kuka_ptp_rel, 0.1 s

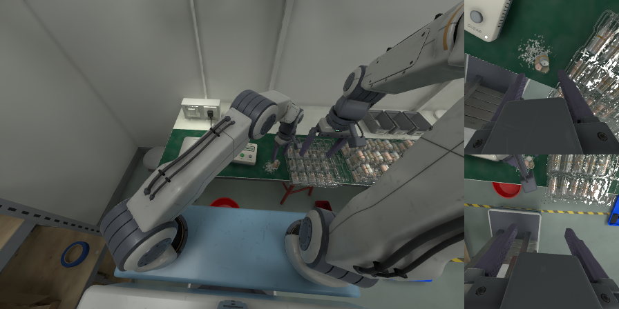R joints 14 3 130 0 47 -14, 560 -257 317, 0 0 -100, 0 -100 0, 80. L joints -41 67 60 4 54 69, 692 -198 109, -6 -3 -100, 51 -86 -1, 54. Torso joints 760. Camera 233 5 738, 58 4 -81, 7 -100 0

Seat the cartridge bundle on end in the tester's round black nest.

L: PTP_REL {A1 0.00, A2 0.37, A3 -0.15, A4 0.01, A5 -0.22, A6 -0.02}
